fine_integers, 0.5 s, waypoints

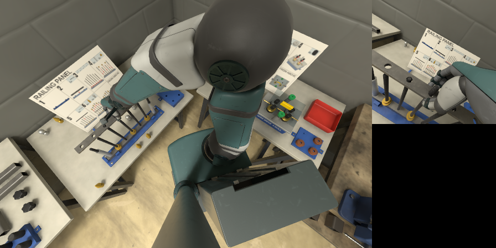R 323 389 263, -16 19 -97, 83 56 -2, 24, tips 16 26 124, 24 65 125, 7 66 125. Base. Camera -6 158 814, 35 -10 -93, -28 -96 0
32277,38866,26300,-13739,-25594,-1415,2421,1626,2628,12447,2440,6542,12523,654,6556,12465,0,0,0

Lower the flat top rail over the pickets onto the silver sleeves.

32054,38830,23160,-13485,-25877,-892,998,1941,4938,11746,2226,5203,12084,544,5742,12099,-1,0,2
